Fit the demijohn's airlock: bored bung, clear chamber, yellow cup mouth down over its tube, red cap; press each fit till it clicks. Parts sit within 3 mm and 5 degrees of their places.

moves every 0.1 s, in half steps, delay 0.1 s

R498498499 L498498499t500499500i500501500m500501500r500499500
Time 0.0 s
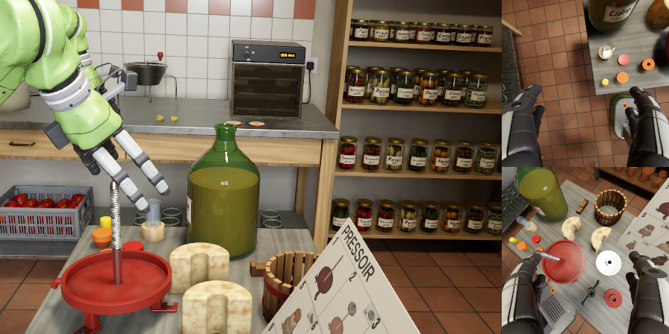C518 R458564424534585540567508426126t518426647i518574647m482574647r482426647e376558392 L411578551528596503490507401126t518574647i518426647m482426647r482574647e346552498

L501504489500504500500t500494500i500506500m500506500r500494500
L505514475499510497500t500488500i500512500m500512500r500488500
L512530454496518495500t500489500i500512500m500512500r500488500
L517542436493526492500t500491500i500511500m500511500r500489500
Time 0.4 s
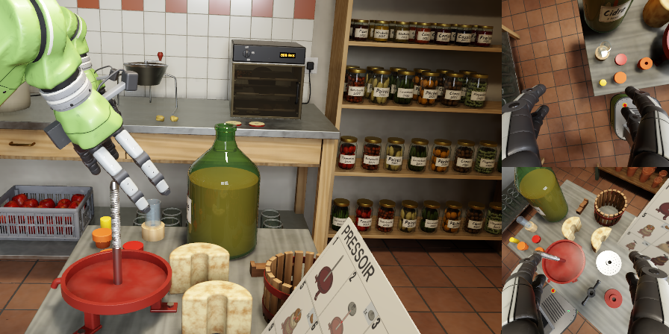C518 R458564424534585540567508426126t518426647i518574647m482574647r482426647e376558392 L412580547529596502486506401113t518565647i518435647m482435647r482565647e346553497

L521548425490532490500t500494500i500511500m500511500r500489500
L524550424488534489500t500495500i500511500m500511500r500489500
L523550426489534487500t500495500i500511500m500511500r500489500
L522548428487534486500t500493500i500511500m500511500r500489500
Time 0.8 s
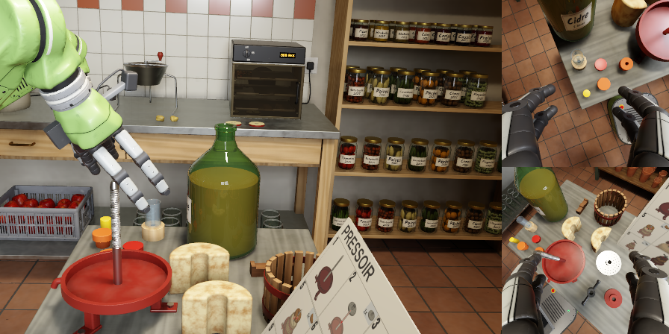C518 R458564424534585540567508426126t518426647i518574647m482574647r482426647e376558392 L418590532534593488464501407091t518556647i518449647m482449647r482551647e342558492

L522548428487534486500t500492500i500511500m500511500r500489500
L522548428487536486500t500491500i500505500m500505500r500495500
Re500498500 L521548429487536486500t500491500i500505500m500505500r500495500e497528494
L522548428487534486500t500491500
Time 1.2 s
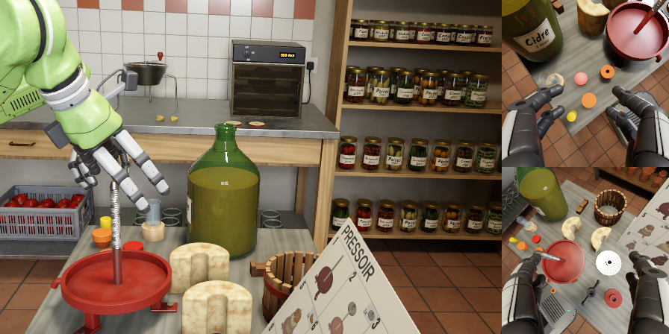C518 R458564424534585540567508426126t518426647i518574647m482574647r482426647e376558392 L423600517538588471441498419071t518546647i518459647m482459647r482541647e340563489

R497500498 L524548429487534486500t500499500i500508499m500508499r500492499
L525548427487534486500t500487498i500524495m500524495r500476495
L524550424489534487500t500497499i500504499m500504499r500496499
L524550424491532488500t500499500i500493501m500493501r500507501
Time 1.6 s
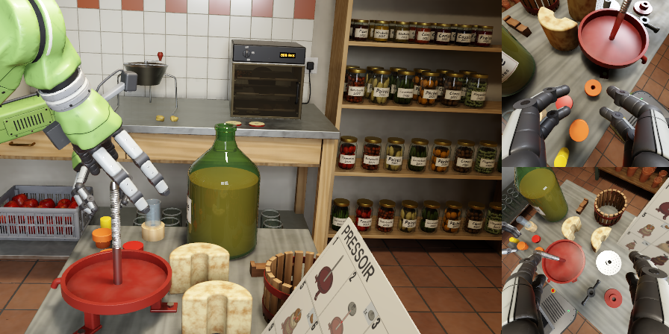C518 R458564424534585540567508426126t518426647i518574647m482574647r482426647e376558392 L428611501536581454423498436045t518535646i518474645m482474645r482526645e340567489

L522542436491526491500
L515530453494520494500i500492501m500492501r500508501
L508516473497512496500t500501500
hold
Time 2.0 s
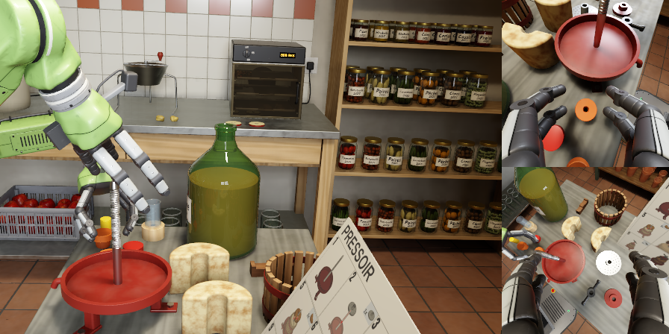C518 R458564424534585540567508426126t518426647i518574647m482574647r482426647e376558392 L432619489531577444413500451059t518538647i518463647m482463647r482537647e343570489

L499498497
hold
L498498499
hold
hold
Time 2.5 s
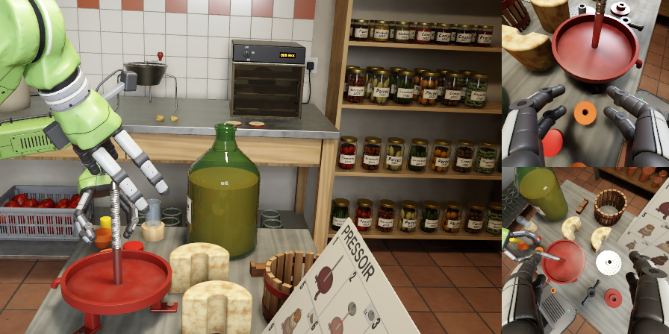C518 R458564424534585540567508426126t518426647i518574647m482574647r482426647e376558392 L432619488531577444412500452060t518539647i518462647m482462647r482538647e343570489

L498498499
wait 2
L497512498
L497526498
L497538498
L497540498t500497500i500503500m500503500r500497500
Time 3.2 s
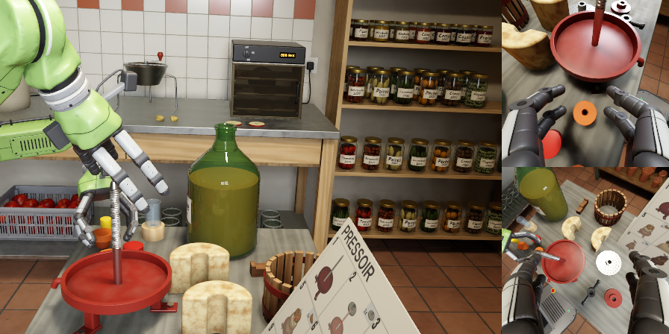C518 R458564424534585540567508426126t518426647i518574647m482574647r482426647e376558392 L432622488531577444412500452061t518539647i518462647m482462647r482538647e343571489

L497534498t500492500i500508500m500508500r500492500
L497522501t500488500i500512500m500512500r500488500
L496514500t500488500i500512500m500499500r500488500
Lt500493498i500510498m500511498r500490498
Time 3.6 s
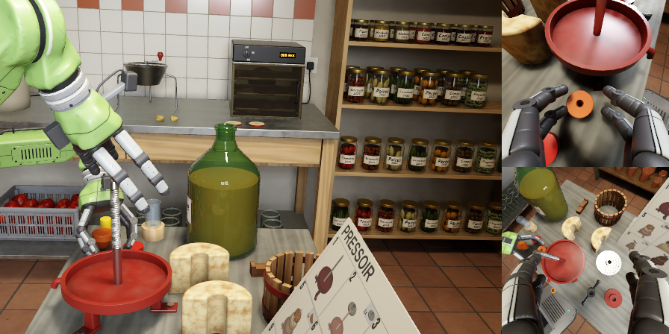C518 R458564424534585540567508426126t518426647i518574647m482574647r482426647e376558392 L432629488531577444412500452047t518531647i518468647m482467647r482532647e344572489

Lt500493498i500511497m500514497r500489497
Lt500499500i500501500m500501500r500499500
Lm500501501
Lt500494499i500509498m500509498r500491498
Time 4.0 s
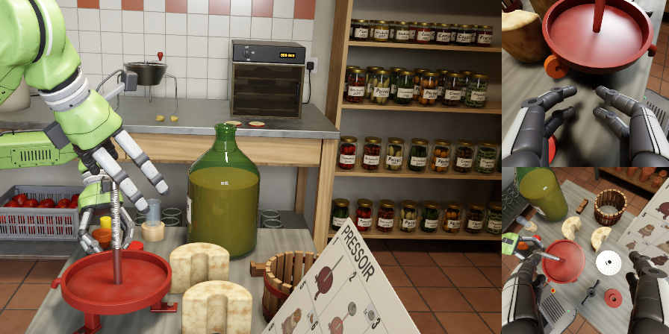C518 R458564424534585540567508426126t518426647i518574647m482574647r482426647e376558392 L432630488531577444412500452026t518522645i518480645m482478645r482520645e344572489

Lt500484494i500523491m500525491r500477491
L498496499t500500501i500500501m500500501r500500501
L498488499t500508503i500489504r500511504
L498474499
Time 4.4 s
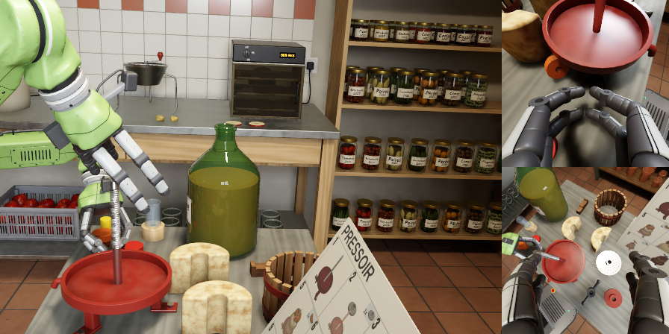C518 R458564424534585540567508426126t518426647i518574647m482574647r482426647e376558392 L432629488531577444413500452005t518513643i518492641m482490642r482508641e343572489

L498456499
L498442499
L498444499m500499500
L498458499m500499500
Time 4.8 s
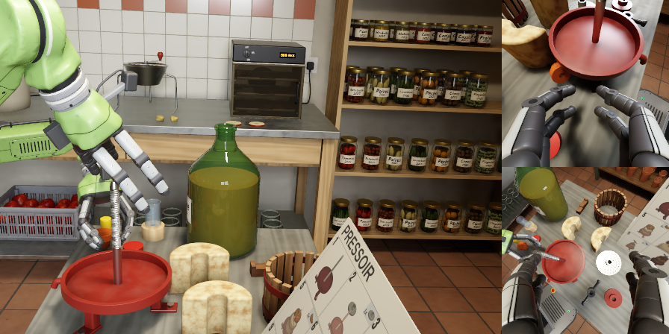C518 R458564424534585540567508426126t518426647i518574647m482574647r482426647e376558392 L432621488531577444413500451030t518523647i518477647m482477647r482523647e343570489

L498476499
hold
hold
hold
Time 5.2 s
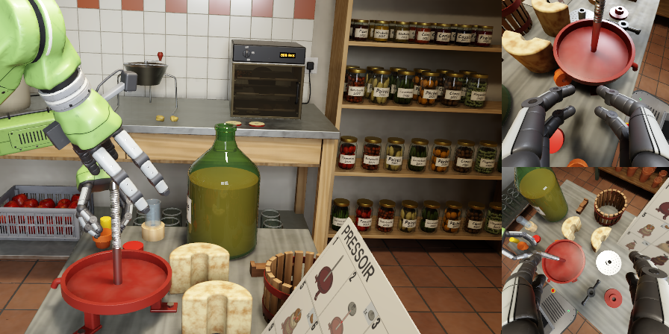C518 R458564424534585540567508426126t518426647i518574647m482574647r482426647e376558392 L432616488531577444413500451031t518524647i518477647m482477647r482523647e343569489

L507500499503504499500t500505500i500495500m500495500r500505500
L515498502504510500500t500511500i500489500m500489500r500511500
L524498502509520500500t500515500i500484500m500485500r500516500
L528500504513526501500t500517500i500482500m500482500r500518500
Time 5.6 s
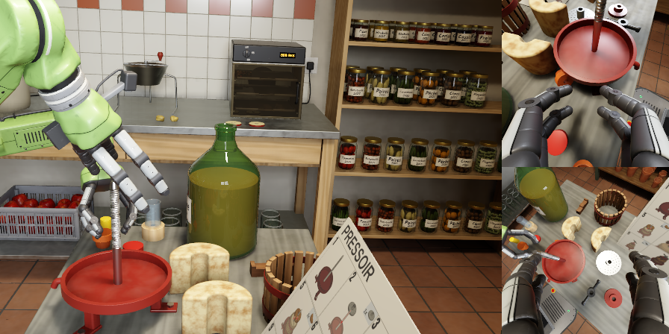C518 R458564424534585540567508426126t518426647i518574647m482574647r482426647e376558392 L434616488528578444410501456045t518531647i518470647m482470647r482530647e345569490

L530500503518530501500t500517500i500482500m500482500r500518500
L529498502518532501500t500517500i500482500m500481500r500518500
L526496503518532501500t500513500i500486500m500486500r500514500
L524498502518530501500i500491499r500509499
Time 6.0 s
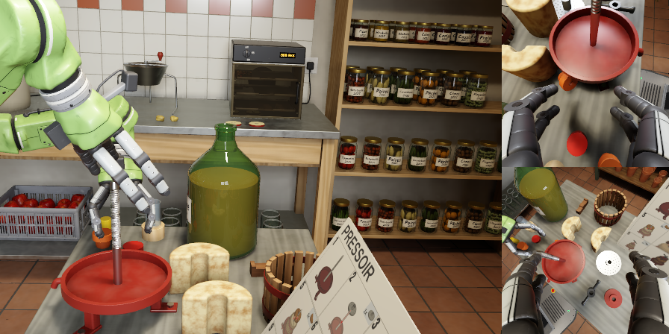C518 R458564424534585540567508426126t518426647i518574647m482574647r482426647e376558392 L440616489516584449403504477089t518553647i518448647m482448647r482552647e357566493

L525498500518532501500
L524498502518532501500
L524498502518532501500
L525500500518532501500
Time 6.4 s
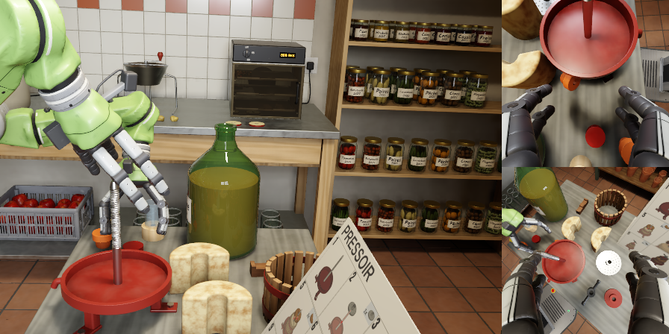C518 R458564424534585540567508426126t518426647i518574647m482574647r482426647e376558392 L445617490504590457400505501099t518558647i518442646m482443647r482558646e367563495

L527500501518532501500
L527498501518530501500
L527498501516528500500
L527500501514526499500
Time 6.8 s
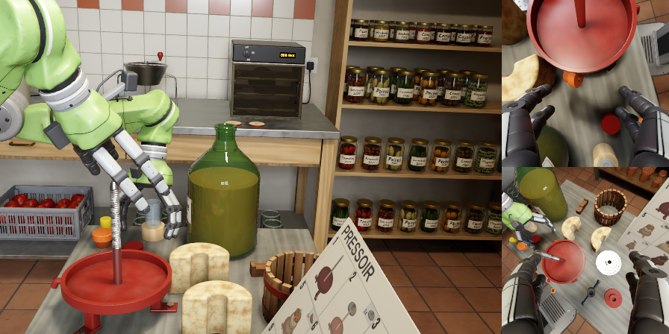C518 R458564424534585540567508426126t518426647i518574647m482574647r482426647e376558392 L451617490494595469403502524100t518558647i518442646m482443647r482558646e378559494

L525498500512522500500
L518498501510514499500
L509498500505506498500
hold
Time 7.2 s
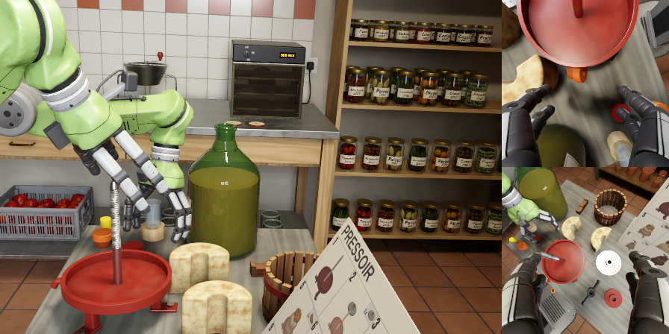C518 R458564424534585540567508426126t518426647i518574647m482574647r482426647e376558392 L456618491491597477407500537100t518558647i518442646m482443647r482558646e385556493

hold
hold
L495514493
L492532486500502500500
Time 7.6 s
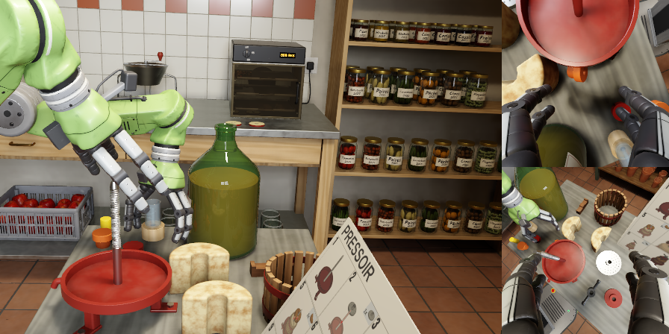C518 R458564424534585540567508426126t518426647i518574647m482574647r482426647e376558392 L456618491491597477407500537100t518558647i518442646m482443647r482558646e385556493

L489546483
L487550482
L487548482
L489542483500502500500
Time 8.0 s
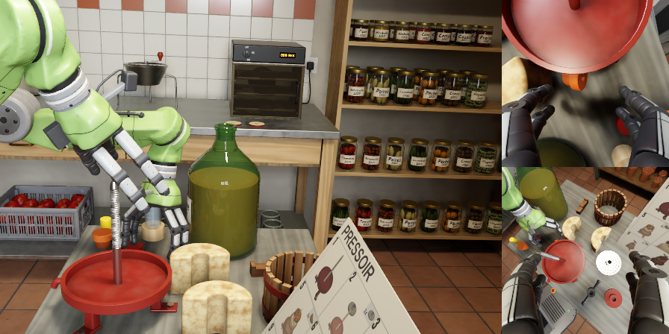C518 R458564424534585540567508426126t518426647i518574647m482574647r482426647e376558392 L454628488490597477407500538099t518558647i518443646m482443647r482558646e384559492

L493530484i500499500
L492524486
L493520487
L492518489
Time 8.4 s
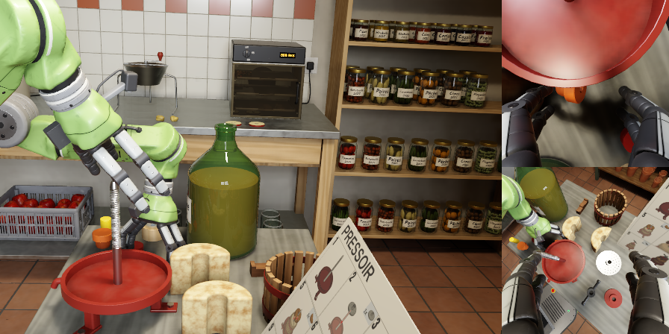C518 R458564424534585540567508426126t518426647i518574647m482574647r482426647e376558392 L453634485490597477408500539099t518558647i518443647m482443647r482558646e383561490

L495510493
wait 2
Lt500497499i500503500m500502499r500496500
Lt500492499i500509500m500507499r500491500
Lt500489500i500512500m500511500r500487500
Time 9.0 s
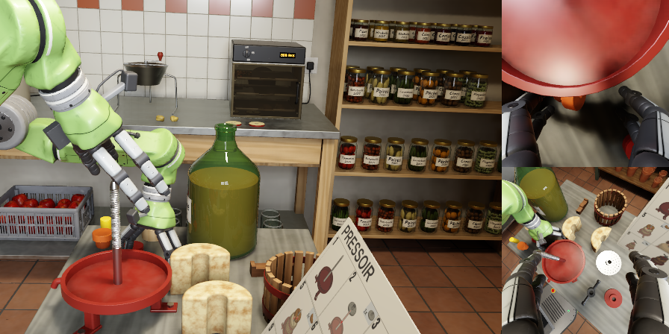C518 R458564424534585540567508426126t518426647i518574647m482574647r482426647e376558392 L452636484490597477408500539098t518557647i518443646m482443647r482557646e382562490

Lt500491500i500512500m500513500r500487500
Lt500494500i500512500m500513500r500487500
Lt500496500i500512500m500512500r500488500
Lt500495500i500512500m500512500r500488500
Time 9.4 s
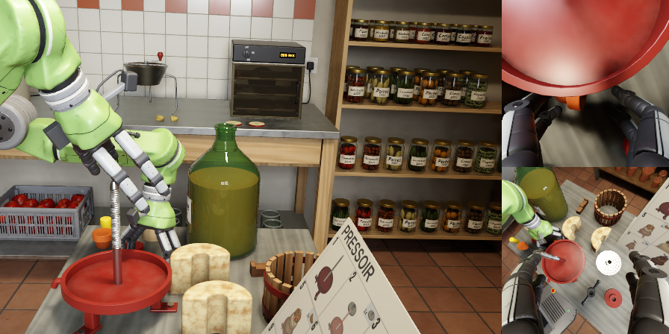C518 R458564424534585540567508426126t518426647i518574647m482574647r482426647e376558392 L452636484490597477408500539073t518546647i518456646m482457646r482542646e382562490

Lt500493500i500507500m500512500r500488500
Lt500491500i500497500m500512500r500488500
Lt500488500m500511500r500490500
Lt500488500m500505500r500495500
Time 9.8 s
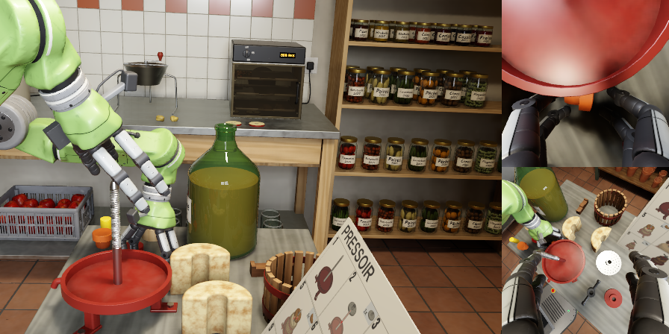C518 R458564424534585540567508426126t518426647i518574647m482574647r482426647e376558392 L452636484490597477408500539056t518538647i518465647m482471646r482528646e382562490

Lt500488500m500504500r500497500
Lt500497499i500510499m500507498r500493498
Lt500488496i500528494m500523492r500478492
Lt500497500i500503500m500500501r500500501
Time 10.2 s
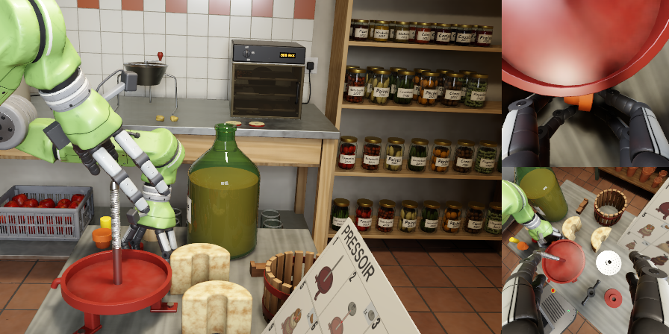C518 R458564424534585540567508426126t518426647i518574647m482574647r482426647e376558392 L452636484490597477408500539046t518524646i518462646m482479646r482521646e382562490

Lt500496500i500505500m500502500r500498500
Lt500489497i500513497m500508497r500492497
Lt500487495i500520494m500517492r500483492
Lt500491497i500514496m500510496r500490496
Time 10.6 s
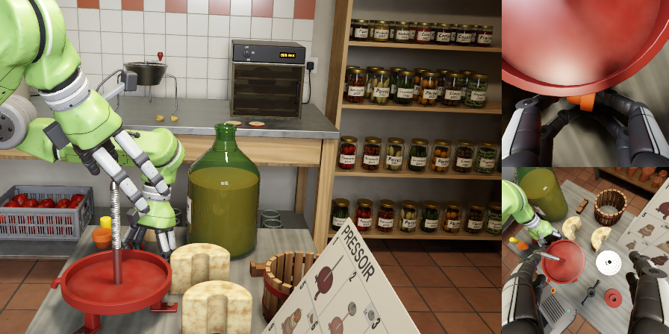C518 R458564424534585540567508426126t518426647i518574647m482574647r482426647e376558392 L452636484490597477408500539031t518520646i518473646m482488644r482512644e382562490

Lt500492498i500511497m500503500r500497500
Lt500495499i500507499m500499502r500501502
Lt500496499i500504499m500497502r500503502
Lt500497500i500503500m500496502r500504502
